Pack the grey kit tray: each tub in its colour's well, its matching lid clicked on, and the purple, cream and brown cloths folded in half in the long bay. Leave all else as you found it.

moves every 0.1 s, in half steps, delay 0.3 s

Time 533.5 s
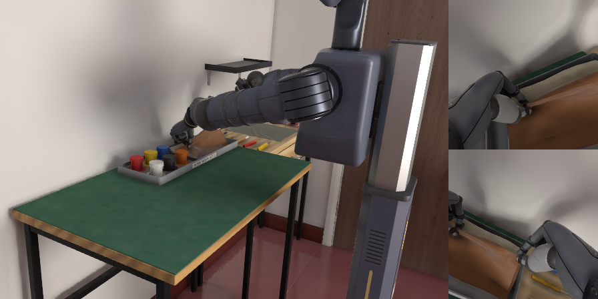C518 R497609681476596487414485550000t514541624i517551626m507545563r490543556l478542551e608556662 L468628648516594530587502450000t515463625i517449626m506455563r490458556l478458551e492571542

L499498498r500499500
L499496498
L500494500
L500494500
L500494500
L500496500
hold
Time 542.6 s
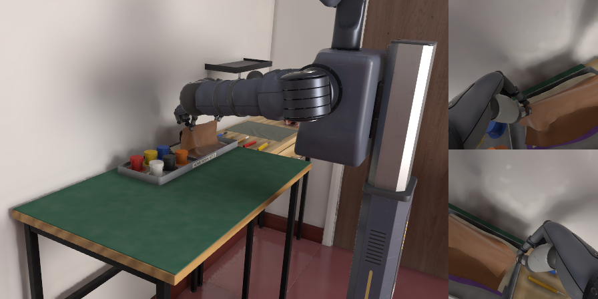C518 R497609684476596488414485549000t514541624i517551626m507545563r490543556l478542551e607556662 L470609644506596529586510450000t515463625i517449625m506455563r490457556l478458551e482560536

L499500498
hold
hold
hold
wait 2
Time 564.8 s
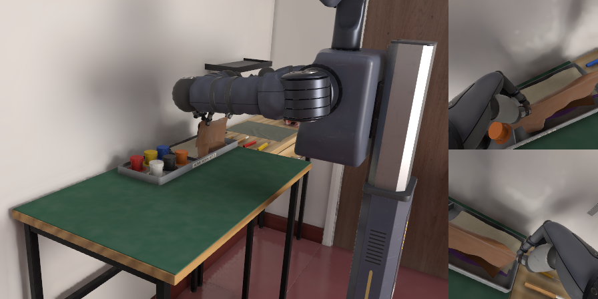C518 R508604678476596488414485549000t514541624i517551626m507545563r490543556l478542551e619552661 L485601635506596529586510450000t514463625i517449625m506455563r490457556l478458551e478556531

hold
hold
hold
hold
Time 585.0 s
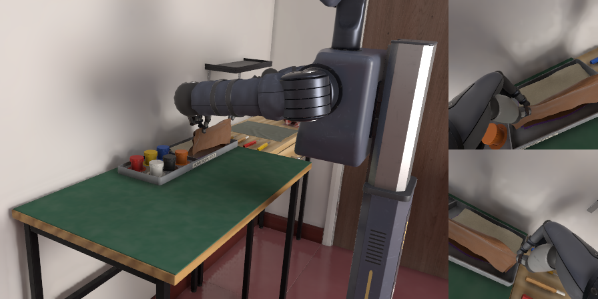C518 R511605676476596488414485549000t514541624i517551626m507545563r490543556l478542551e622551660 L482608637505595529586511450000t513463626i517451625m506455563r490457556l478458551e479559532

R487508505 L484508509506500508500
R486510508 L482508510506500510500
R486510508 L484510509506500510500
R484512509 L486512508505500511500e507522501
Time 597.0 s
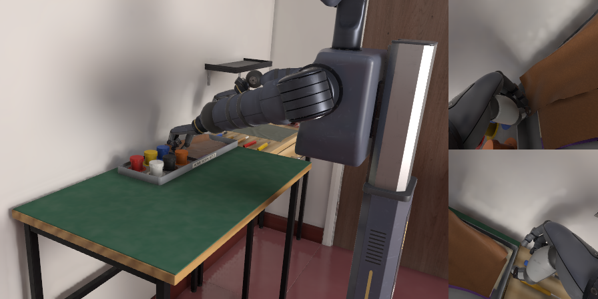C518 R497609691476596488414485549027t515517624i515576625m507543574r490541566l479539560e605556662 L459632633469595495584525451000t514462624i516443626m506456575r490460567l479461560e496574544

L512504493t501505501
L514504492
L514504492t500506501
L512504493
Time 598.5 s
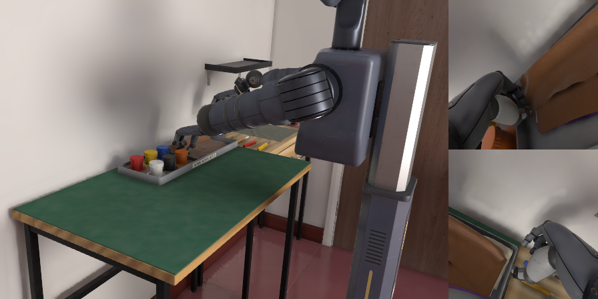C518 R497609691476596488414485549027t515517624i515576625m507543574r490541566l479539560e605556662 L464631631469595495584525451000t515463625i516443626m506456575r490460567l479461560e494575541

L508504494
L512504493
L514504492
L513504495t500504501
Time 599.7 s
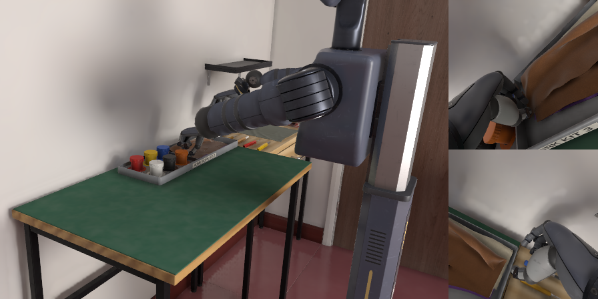C518 R497609691476596488414485549027t515517624i515576625m507543574r490541566l479539560e605556662 L469631628469595495584525451000t515464624i516443626m506456575r490460567l479461560e493576539

R501504497t500512500i500488500 L500498500
R504506494t500512500i500488500 L500492500t501509501
R507510491t500511500i501487500 L503482501
R508512488t500509500i501494500 L503474501t500500499
R507516486501500502500t500503500i501495500 L506478504508502499500t500496499e487488495
R505516487502500504500t500504500 L509486507514504496500
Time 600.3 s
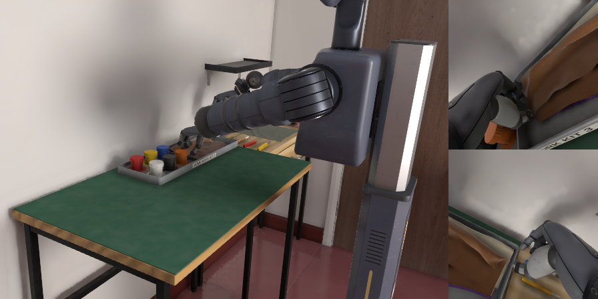C518 R497610690476596488414485549010t515528624i515565626m507543574r490541566l479539560e605556662 L469630629469595495584525451008t515471625i515440626m506456575r490460567l479461560e492576540

R503514486502500504500t500505498i501492498m499500499l500500499 L512490508517504495500t500497500
R503514486502500504500t500502500i500499500m499500500l501500500 L512492508517504495500
R504514488503500503500 L512494508517506495500
R502512488504500505500 L514494507517506495500
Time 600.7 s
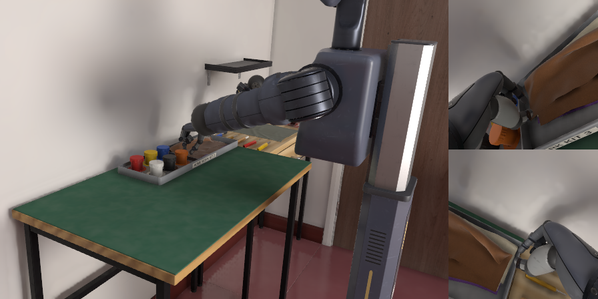C518 R498614687474596489415483549001t515535625i516558626m507543574r490541566l479539560e608556662 L471626630471596502583527452006t516469624i515439626m506456575r490460567l479461560e490574538

R504514490 L511494506518506497500
R504514488502500504500 L512494508518506497500
R503514486502500504500 L512498508518506497500
R501516482502500504500 L510500509518506497500
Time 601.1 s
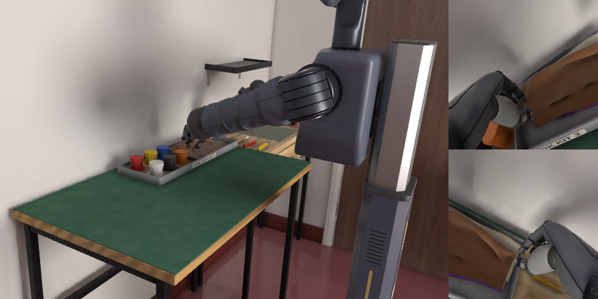C518 R499617685472595491415479549000t515536625i516557626m506544574r490541566l479539560e610557662 L474625633475595518582531452005t516468624i515439626m506456575r490460567l479461560e487577534

R500516480 L509504507516506498500
R500516480501500502500 L508504508516506496500
R500518478502500504500 L509504507518506497500e495510487
R501520478 L509506507516506498500
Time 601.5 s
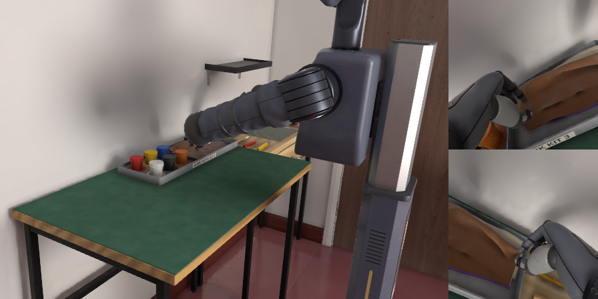C518 R499620681469595492416477549000t515536625i516557626m506544574r490541566l479539560e611559661 L477624635478592531581535453004t516467624i515439626m506456575r490460567l479461560e486580530

R501522482 L506508504510504498500
R498520486 L503510503
R497518488 L502510504502500499500
R499514492 L502506504
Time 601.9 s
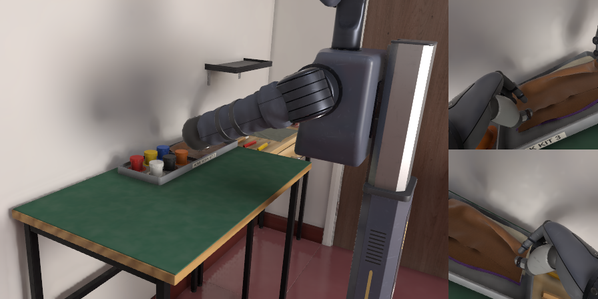C518 R499624677468594493416475549000t515536625i516557626m506544574r490541566l479539560e612561661 L478625637481589541580539453004t516467624i515439626m506456575r490460567l479461560e485582528

L500502500
hold
hold
R500500500
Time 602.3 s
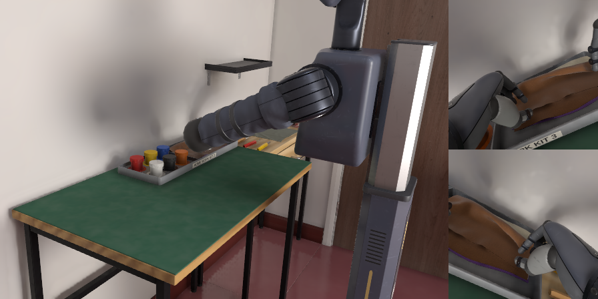C518 R499628675468594493416475549000t515536625i516557626m506544574r490541566l479539560e611563660 L479627638482589543580539454004t516467624i515439626m506456575r490460567l479461560e486583528

hold
L500502500
R499502498 L500504500
R499504498 L500506500
R500506500 L500506500
R500506500 L500508500
R500508500 L500510500
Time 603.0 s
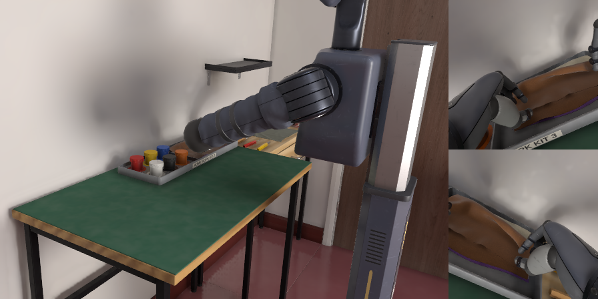C518 R499628675468594493416475549000t515536625i516557626m506544574r490541566l479539560e611563660 L479627638481589542580539454004t516467624i515439626m506456575r490460567l479461560e486583528

R500508500 L499510498
R500506500 L499508498
R500504500 L499506498
hold
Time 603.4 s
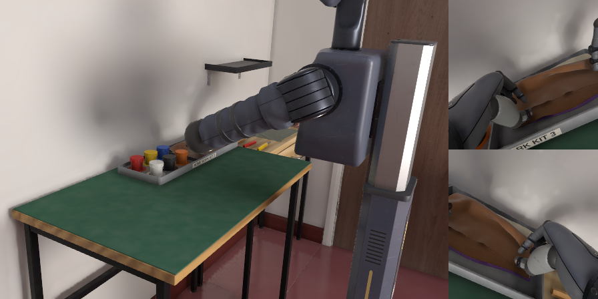C518 R499629675468594493416475549000t515536625i516557626m506544574r490541566l479539560e611564660 L479629638481589542580539454004t516467624i515439626m506456575r490460567l479461560e487584528

R500502500 L500502500t499500500
hold
hold
hold
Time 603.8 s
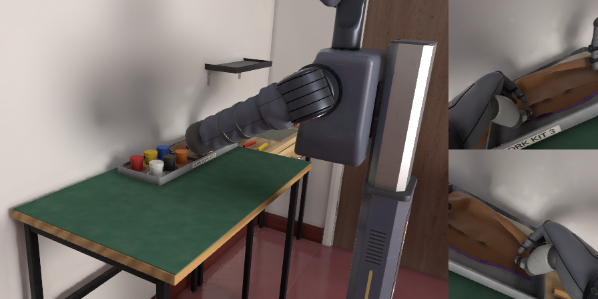C518 R499630675468594493416475549000t515536625i516557626m506544574r490541566l479539560e610564660 L479630637482589542580539454004t516467624i515439626m506456575r490460567l479461560e487585528

R500498500501500502500 Lt499501500
R502496499
R501494497502500504500 L500502500
R501492497503500503500
R503492497504500505500 L500504500
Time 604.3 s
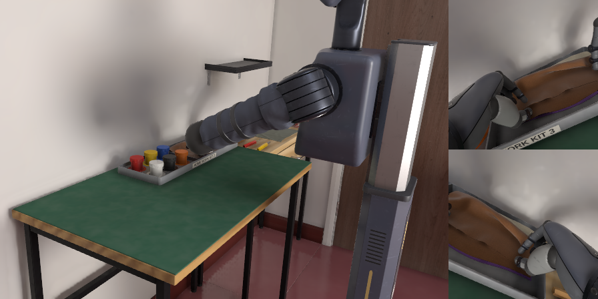C518 R499630675467594493416475549000t515536625i516557626m506544574r490541566l479539560e610565660 L479631637482589542580539454003t515466624i515439626m506456575r490460567l479461560e487585528

R504490498502500506500 Lt499502501
R504492498502500506500 L500504500
R502492499502500506500 Lt498503501
R502496499 L500506500
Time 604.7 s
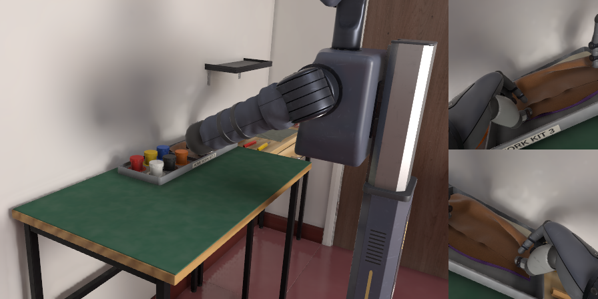C518 R499629675465593495417471548000t515536625i516557626m506544574r490541566l479539560e612565660 L479631637482589542580539454003t515466624i515439626m506456575r490460567l479461560e487585528

R500498500501500502500 Lt498504501
hold
R500500500 Lt499505501
R500500500
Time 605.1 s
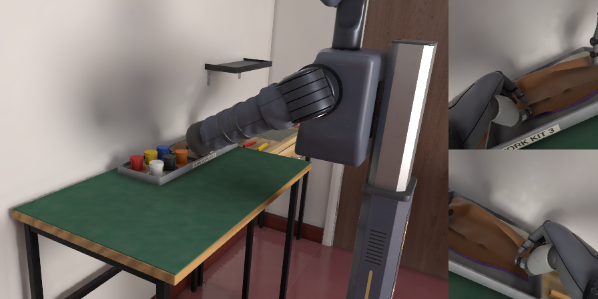C518 R500627675461592496418468548000t515536625i516557626m506544574r490541566l479539560e614565659 L479631637482589543580539454002t515465624i515439626m506456575r490460567l479461560e487585528

Lt499506501
Ri500501500
Rt514506499i499509501m500499504r500499501
Rt537520491i499543499m499509530r500498515l500499504 Lt498507501
Rt546536476i503567486m498552550r496523547l496506528
Rt533547463i511569471m498596529r492575547l487540544
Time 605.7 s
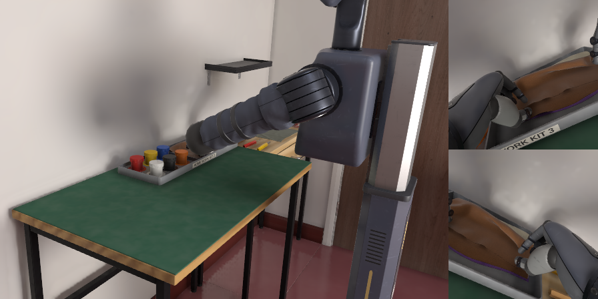C518 R500627675461592497418467548000t519537625i516560626m506543575r490540566l479539560e614565659 L479631637481589543580539454003t515466624i515439626m506456575r490460567l479461560e487585528

Rt504549458i508540476m500592496r492603510l477575523
Rt492532472i507519483r496577483l486574494 Lt498507502
Rt492512490i503503497m501515489r501523488l496536486
Rt500498502i498489510m500499500r501500499l500508493 Lt498508502
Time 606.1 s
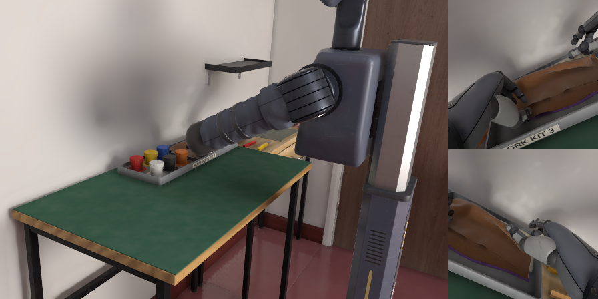C518 R500627675461592497418467548030t569580594i522633607m503618624r484590622l467561602e614565659 L479631637481589543580539454003t515466624i515439626m506456575r490460567l479461560e487585528

Rt498486510i491460526m499465517r501476514l500492506
Rt488472513i491429526m500416506r504429509l506461513
Rt476461507i496423511m502409469r507409473l516429493
Rt468460495i500450500m502441454r506436451l516437467
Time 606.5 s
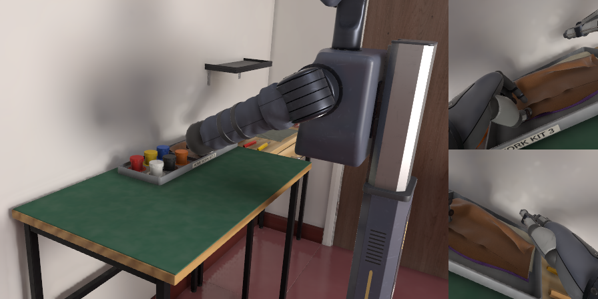C518 R500627675461592497418467547024t561599577i524633607m504644610r483636606l459616591e614565659 L479631637481589543580539454003t515466624i515439626m506456575r490460567l479461560e487585528

Rt476471493i501480497r503477459l504466459 Lt499509501
Rt488485495i500496499l505492478
Rt494495498m500499494r500499493l503500494
Rt497497499m500500495l502501496
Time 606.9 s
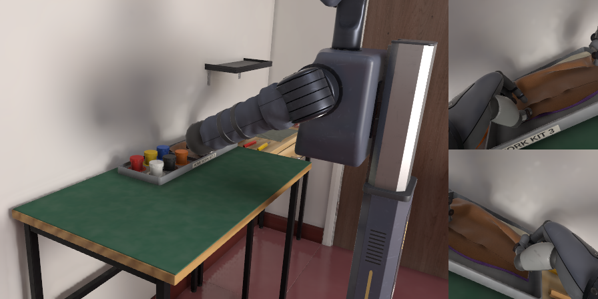C518 R500627675461592497418467548000t527551583i517553626m506545581r490541573l475539569e615565659 L479631638481589543580539454003t515466624i515439626m506456575r490460567l479461560e487585528

Rt498498499i500497499r500501497l501501496
R500502500
R502504499499500498500
R504504498498500494500i500499500 Lt498508502
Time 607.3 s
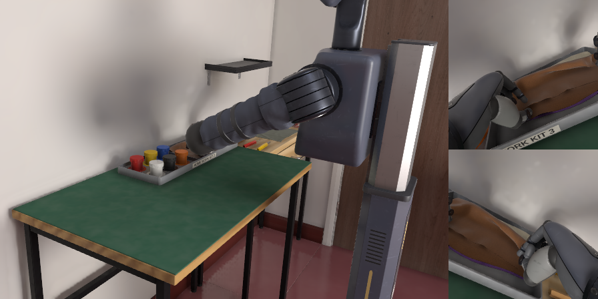C518 R500627675461592497418467548000t521545581i517551625m506544575r490540567l478539561e614565659 L479631637481589543580539454004t515467624i515439626m506456575r490460567l479461560e487585528

R504504498497500493500
R504506498495500493500 Lt498509502
R506510500495500493500
R506510500497500493500
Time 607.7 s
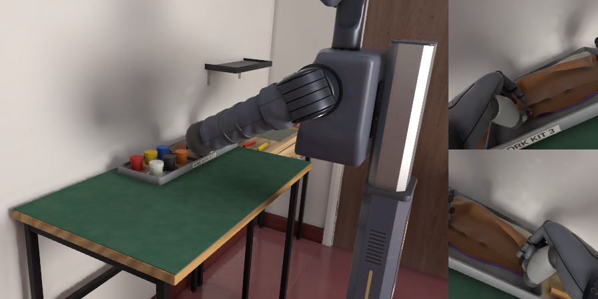C518 R501628674463593496418470548000t521544580i517548625m506544574r490540566l478539559e614565659 L479631637481589543580539454004t515467624i515439626m506456575r490460567l479461560e487585528

R506508500497500493500
R504510498496500495500 Lt498509501
R502512499
R499510498
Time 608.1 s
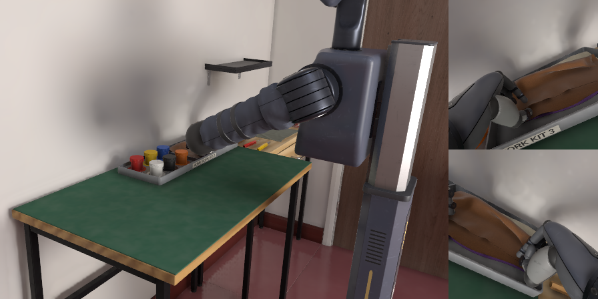C518 R502630674469595493416476549000t521544580i517548625m506544574r490540566l478539559e613563660 L479631638481589543580539454004t515467624i515439626m506456575r490460567l479461560e487585528

R498508501
hold
R500502500
hold
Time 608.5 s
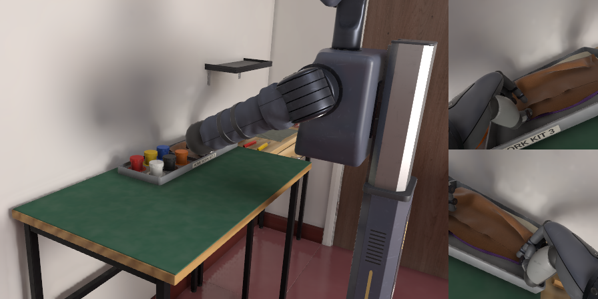C518 R503632674470595491416477549000t521544580i517548625m506544574r490540566l478539559e613564660 L479631638481589543580539454004t515467624i515439626m506456575r490460567l479461560e487585528

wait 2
R498500501
R496500502 Lt497508502
R494500502
R495500504
R495500504
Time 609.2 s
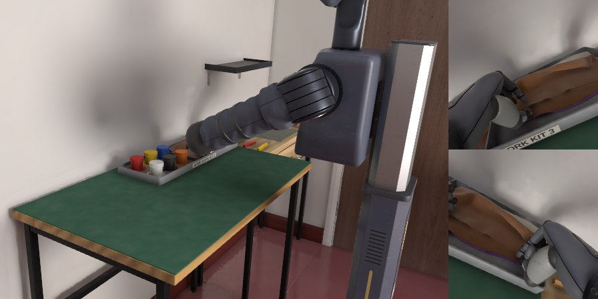C518 R503632674470595492416477549000t521544580i517548625m506544574r490540566l478539559e613564660 L479631638481589543580539454004t515467624i515439626m506456575r490460567l479461560e487585528

hold
R497502499
R497504499
R498504501
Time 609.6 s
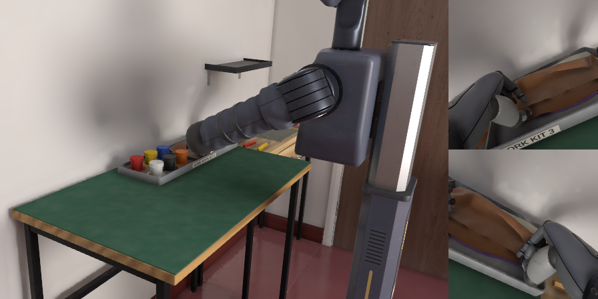C518 R502632674470595492416477549000t521544580i517548625m506544574r490540566l478539559e612564660 L479631638481588543580539454004t515467625i515439626m506456575r490460567l479461560e487585528

Lt498509502
hold
hold
Ri500501500 Lt498509501
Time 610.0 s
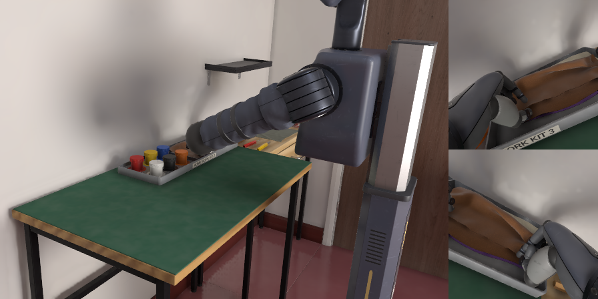C518 R501632674470595492416477549000t521544580i517547624m506544574r490540566l478539559e611564660 L479631638481588543580539454004t515467625i515439626m506456575r490460567l479461560e487585528

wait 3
R498502501 Lt498509501
Ri499503501
hold
Ri499504501
hold
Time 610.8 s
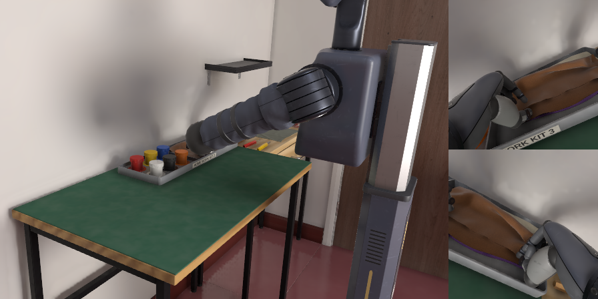C518 R501632674470595492416477549000t521544580i518546624m506544574r490540566l478539559e611564660 L479631638481588543580539454004t515467624i515439626m506456575r490460567l479461560e487585528

R500502500
R502502499i499504501
R504502500i499505502
R505500502
R506500504
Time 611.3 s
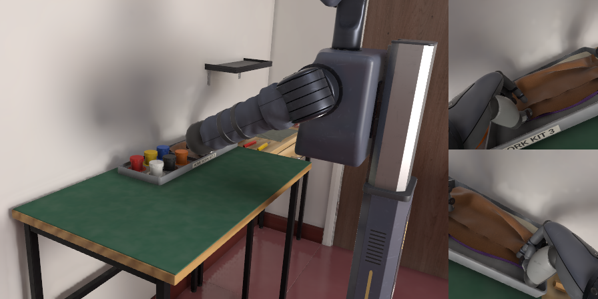C518 R501632674470595492416477549000t521544580i517547624m506544574r490540566l478539559e611564660 L479631638481588543580539454004t515467624i515439626m506456575r490460567l479461560e487585528

R507502506
R509502505i500499500
R507502506 Lt498508502
R506502504
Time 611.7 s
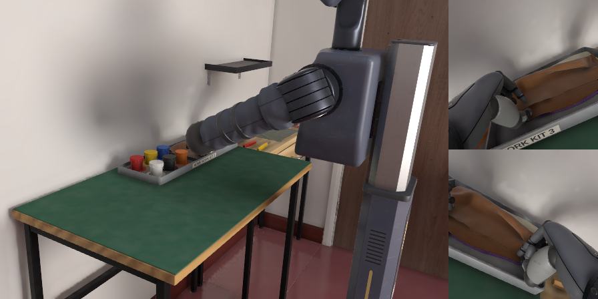C518 R503632675470595492416477549000t521544580i517551626m506544574r490540566l478539559e613564660 L479631638481588543580539454005t515468624i515439626m506456575r490460567l479461560e487585528

R503502503i500498499
R501502502
Ri500499500
Ri500502501
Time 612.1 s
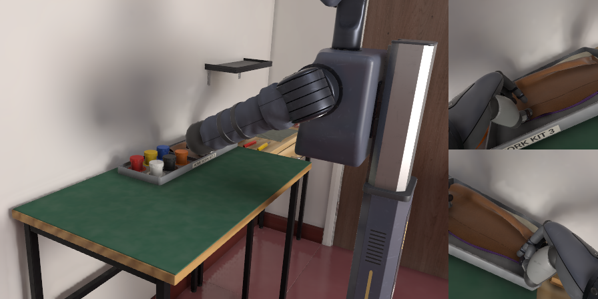C518 R504632676470595492416477549000t521544580i517550625m506544574r490540566l478539559e614563660 L479631637481588543580539454004t515467625i515439626m506456575r490460567l479461560e487585528

hold
hold
Lt499508501
hold
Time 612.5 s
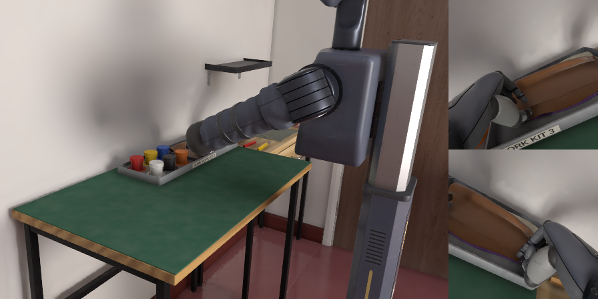C518 R504632676470595492416477549000t521544580i518548625m506544574r490540566l478539559e614563660 L479631637481589543580539454004t515467624i515439626m506456575r490460567l479461560e487585528

R501502502i499501500
hold
R503502503
R506502504i499503501 Lt498507501
R507500506
R508500508
R508502508
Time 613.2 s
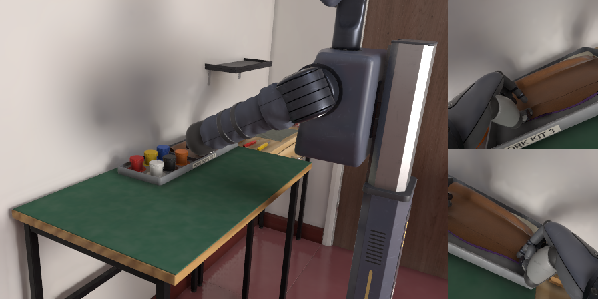C518 R505632676470595492416477549000t521544580i517547624m506544574r490540566l478539559e614563660 L479631637481589543580539454004t515467624i515439626m506456575r490460567l479461560e487585528

R505502507
R504502505i500499500
hold
R501502502
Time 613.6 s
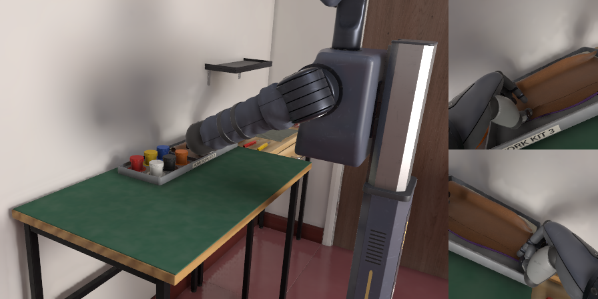C518 R507632677470595492416477549000t521544580i517550625m506544574r490540566l478539559e615562660 L479631637481589543580539454004t515467624i515439626m506456575r490460567l479461560e487585528

hold
Ri500499499
hold
Ri500499500
Ri500499500
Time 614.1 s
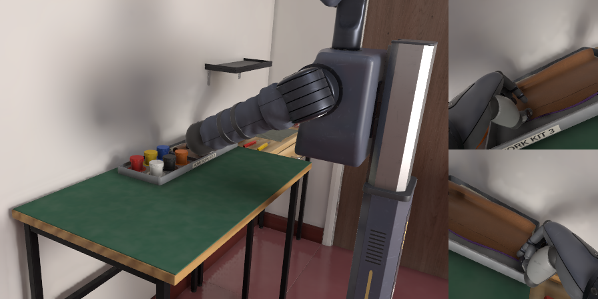C518 R507632678470595492416477549000t521544580i517549625m506544574r490540566l478539559e615562660 L479631637481589543580539454004t515467624i515439626m506456575r490460567l479461560e487585528

Ri500498500
R498494501 L500500500t498506502
R500486500 L500492500
R500476500 L498480501
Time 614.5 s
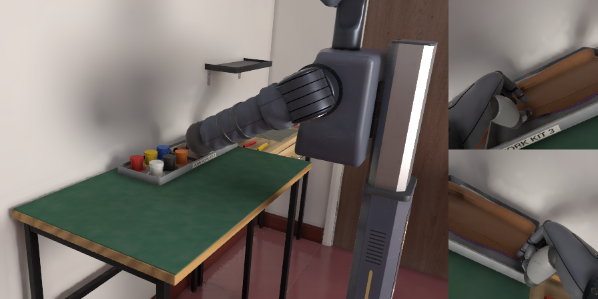C518 R507632678470595492416477549000t521544580i517548624m506544574r490540566l478539559e615562660 L479631637481589543580539454004t515467624i515439626m506456575r490460567l479461560e487585528

R498466501i500502501 L497468499t499503500e487482499
R495458509498500496500e498476505 L491458499496500495500t501498499e483472501
R489452515498500494500 L484452498491500489500t501495499e482466503
R484448520497500493500 L478448499488498486500e482462503
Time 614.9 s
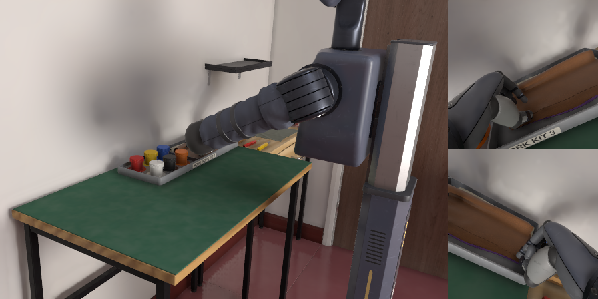C518 R507630678470595491416478549000t521544580i518546624m506544574r490540566l478539559e616560660 L479629638481589542580539454009t514472626i515439626m506456575r490460567l479461560e487584528

R484450520497500493500 L478450499487498484500e483460507
R483450520495500493500 L478452499487500484500e482450508
R484450520495500493500 L478450499488500486500e482440510
R486456519498500494500 L480454498488500488500e487446510
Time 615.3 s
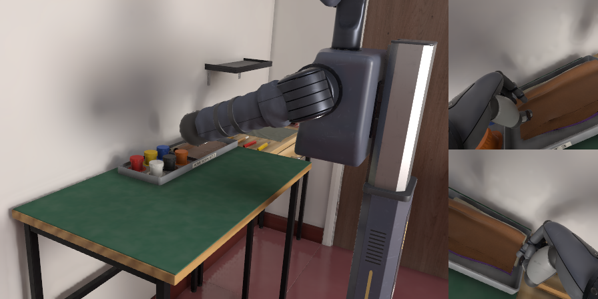C518 R505618681474596490415482550000t521544580i518548625m506544574r490540566l478539559e614555661 L475618637489593536583529452005t514468625i515439626m506456575r490460567l479461560e482575529

R489462515498500494500 L484462498489500489500e490452508
R491470510 L487472499492500490500e494464507
R493480509499500498500 L491480499495500493500e495470504
R495488504499500498500 L495490498e496482502
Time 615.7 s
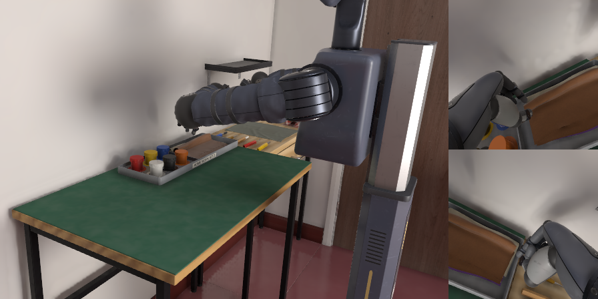C518 R502609685478597487414487550000t521544580i518548625m506544574r490540566l478539559e611553662 L471609636497596528585517450005t515468625i515439626m506456575r490460567l479461560e479566530

R498496501 L497496499499500498500
hold
hold
hold
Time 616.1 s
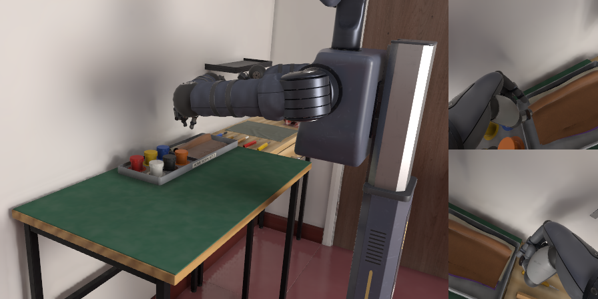C518 R501605687480597486414489550000t521544580i518548625m506544574r490540566l478539559e609553662 L469604636502597524586510450005t515468625i515439626m506456575r490460567l479461560e478559531

hold
hold
R502498499
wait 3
R497502497 L500502500
